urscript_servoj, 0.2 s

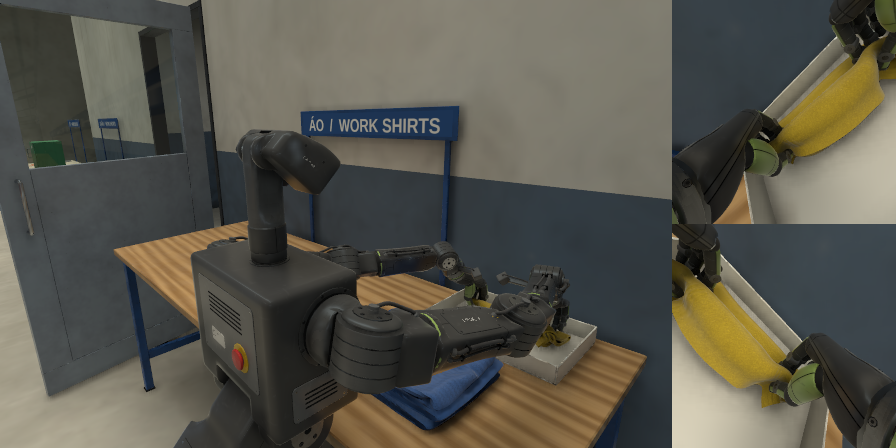R joints 78 13 -71 31 68 -47 2, 748 -166 41, 7 0 -100, 96 26 7, 8, tips 19 27 125, 22 51 126, 6 49 126, -12 43 119, -28 49 109. L joints 74 -1 -61 33 41 -53 25, 727 27 37, 7 -1 -100, -98 18 -7, 10, tips 17 -43 122, 21 -68 125, 4 -69 124, -13 -62 121, -28 -67 109. Torso joints 347. Base. Camera -301 -581 619, 61 75 -26, 77 -64 -3
servoj([1.3642, 0.2248, -1.2452, 0.5401, 1.1834, -0.8196, 0.0395]) # right
rq_move(234) # right
set_thumb([0.019, 0.027, 0.125]) # right
set_index([0.022, 0.051, 0.126]) # right
set_middle([0.006, 0.049, 0.126]) # right
set_ring([-0.012, 0.043, 0.119]) # right
set_little([-0.028, 0.049, 0.109]) # right
servoj([1.2954, -0.0191, -1.0728, 0.5828, 0.7227, -0.9262, 0.4310]) # left
rq_move(227) # left
set_thumb([0.017, -0.043, 0.122]) # left
set_index([0.021, -0.068, 0.125]) # left
set_middle([0.004, -0.069, 0.124]) # left
set_ring([-0.013, -0.062, 0.121]) # left
set_little([-0.028, -0.067, 0.109]) # left
set_torso([0.347])
set_base([0.000, 0.000, 0.0000])

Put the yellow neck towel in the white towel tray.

servoj([1.3632, 0.2272, -1.2459, 0.5442, 1.1829, -0.8228, 0.0423]) # right
rq_move(255) # right
set_thumb([0.021, 0.071, 0.105]) # right
set_index([0.018, 0.027, 0.113]) # right
set_middle([0.005, 0.036, 0.119]) # right
set_ring([-0.012, 0.043, 0.120]) # right
set_little([-0.028, 0.050, 0.109]) # right
servoj([1.2963, -0.0205, -1.0721, 0.5796, 0.7241, -0.9274, 0.4292]) # left
rq_move(255) # left
set_thumb([0.020, -0.071, 0.106]) # left
set_index([0.020, -0.048, 0.118]) # left
set_middle([0.005, -0.063, 0.122]) # left
set_ring([-0.012, -0.061, 0.120]) # left
set_little([-0.027, -0.067, 0.109]) # left
set_base([0.000, 0.000, 0.0001])
